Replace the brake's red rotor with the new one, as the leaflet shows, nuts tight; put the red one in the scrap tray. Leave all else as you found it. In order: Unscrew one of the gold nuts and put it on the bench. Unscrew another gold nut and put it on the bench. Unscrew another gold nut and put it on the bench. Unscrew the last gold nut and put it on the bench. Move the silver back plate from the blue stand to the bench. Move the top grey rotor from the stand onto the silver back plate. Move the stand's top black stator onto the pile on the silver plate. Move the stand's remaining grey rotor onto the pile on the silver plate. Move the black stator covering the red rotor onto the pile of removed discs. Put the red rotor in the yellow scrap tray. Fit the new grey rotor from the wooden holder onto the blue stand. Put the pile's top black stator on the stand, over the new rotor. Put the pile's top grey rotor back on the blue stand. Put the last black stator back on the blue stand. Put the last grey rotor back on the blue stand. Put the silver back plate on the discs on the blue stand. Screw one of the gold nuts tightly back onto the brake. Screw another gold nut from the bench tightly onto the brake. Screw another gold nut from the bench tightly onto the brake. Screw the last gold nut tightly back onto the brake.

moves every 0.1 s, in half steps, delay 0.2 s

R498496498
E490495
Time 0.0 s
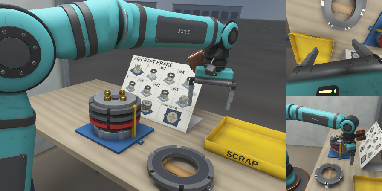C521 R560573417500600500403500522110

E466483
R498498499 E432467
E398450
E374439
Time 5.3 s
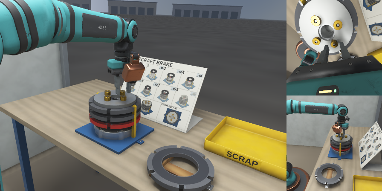C521 R486576452500600500586500551036

R499498497
hold
hold
R500496496
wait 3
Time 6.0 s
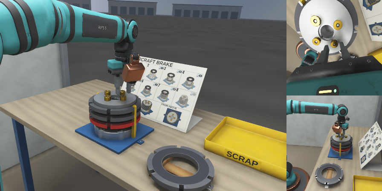C521 R486576451500600500586500550036

hold
R497510498
R496522500
R496532500
R498530499
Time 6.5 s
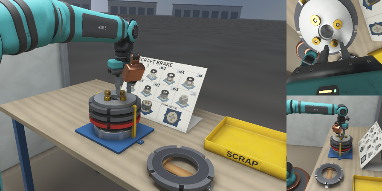C521 R487576451500600500586500550036

R499522497
R499508497500500500464
hold
hold
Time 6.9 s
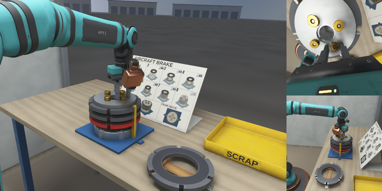C521 R486582451500600500586500550036

hold
hold
hold
R498498499500492500500
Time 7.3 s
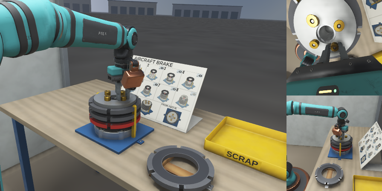C521 R486582451500600500586500550023

R498498499500456500500
R498498499500412500500
R498498499500378500500
R499498499500366500500
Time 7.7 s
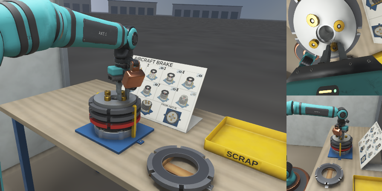C521 R486582451500600500583500555023

R499498498500366500500
R497498499500366500500
R498498498500366500500
R498498498500364500500
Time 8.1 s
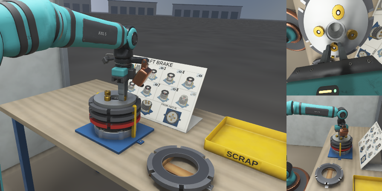C521 R486582451500600500522500597023

R498498498500364500500
R498498499500366500500
R498498499500366500500
R499498499500366500500
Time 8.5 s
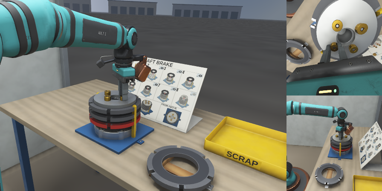C521 R486582451500600500445500583023

R497498499500364500500
R497498499500364500500
R498498498500366500500
R498498498498366500500
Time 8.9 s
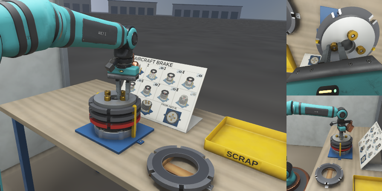C521 R486582451500600500402500518023

R498498500498366500500
R498498499500364500500
R498498499500364500500
R497498500500366500500
